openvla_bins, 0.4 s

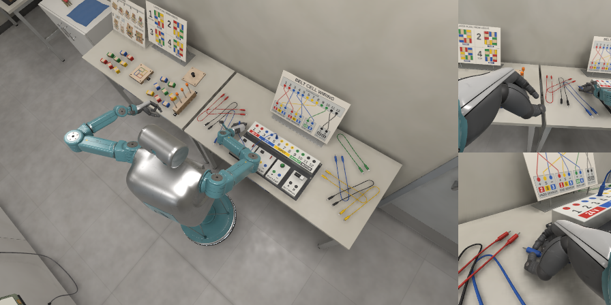R 73 -198 1796, 6 -42 91, 99 -8 -10, 3, tips 18 33 106, 19 57 108, 6 45 70. L -430 -242 1620, 75 45 47, -32 89 -33, 9, tips 15 -29 125, 15 -64 126, 6 -44 75. Base. Camera 2387, -13 -39 -91

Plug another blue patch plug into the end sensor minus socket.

124 121 108 124 132 120 0 128 132 126 129 125 126 128 128 126 128 128 128 128 128 128 25 128 128 128 128 128 128 128 128 128 128 128 128
